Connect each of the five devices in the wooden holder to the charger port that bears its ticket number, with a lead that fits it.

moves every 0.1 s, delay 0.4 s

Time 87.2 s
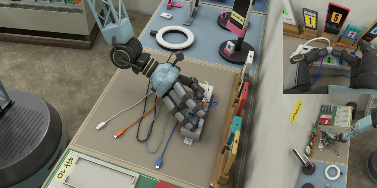C547 R545664394583539460466479408009t500482660i530594676m500514661r470596676e437540459

R501502500t500505495i500522488m500492494r500516492
Rt500499498i500520488m500503499r500525485
R501501500t500498498i500516489m500504499r500520487
Ri500512490
Rt500498499r500506494
R500500500501500499500
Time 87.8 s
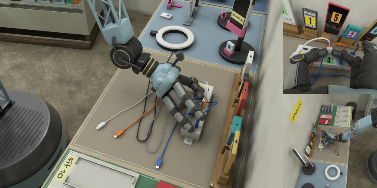C547 R545664394583539460466479408009t500482659i530613667m500514660r470611668e437540459

R500500500503499499500r500505496
R500500499505499499500t500499500
R500500497506498498500
R500500498506498498500r500504496
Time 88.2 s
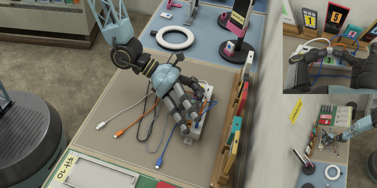C547 R545664394583539461466480408014t500481657i530624657m500518660r470620661e437540459

R499500497506498498500t500499501
R500500499506498499500
R500500498506498499500t500500501r500503497
R500500499506498499500
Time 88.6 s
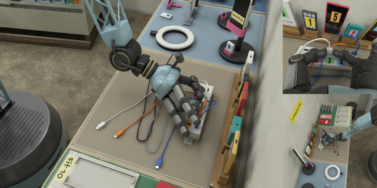C547 R545664393585540465467488406015t500480657i530625657m500518660r470623659e435538452

R500501499505498498500t500501500r500503497
hold
R500501500500500500500r500503497
Rt500501500r500503496
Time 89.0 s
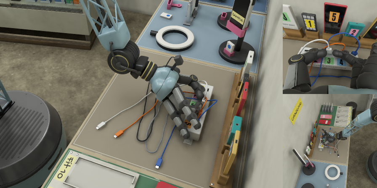C547 R545663393586541470469495405015t500479658i530625657m500518660r470623659e433536445

hold
R500500499r500504495
hold
Rr500505494
